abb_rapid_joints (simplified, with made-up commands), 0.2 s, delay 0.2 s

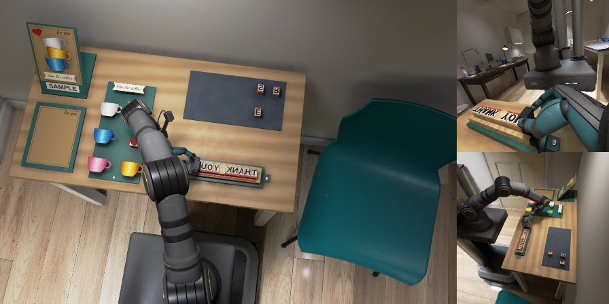R joints -15 55 16 82 150 -110 59, 380 42 860, 2 -84 -54, -100 -4 2, 10, tips 18 24 104, 13 55 105, 5 37 52. Torso joints 498. Base. Camera 122 -77 2068, 25 2 -97, 13 -99 1
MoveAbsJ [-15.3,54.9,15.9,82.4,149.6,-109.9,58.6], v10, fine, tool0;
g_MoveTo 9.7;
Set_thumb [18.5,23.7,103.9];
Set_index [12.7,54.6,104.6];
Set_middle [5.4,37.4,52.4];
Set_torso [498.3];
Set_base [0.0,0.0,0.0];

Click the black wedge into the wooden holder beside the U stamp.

MoveAbsJ [-14.9,56.1,16.5,81.9,149.0,-110.1,55.6], v30, fine, tool0;
g_MoveTo 0.0;
Set_thumb [20.0,63.4,81.9];
Set_index [20.5,17.3,81.6];
Set_base [0.0,-0.1,0.0];
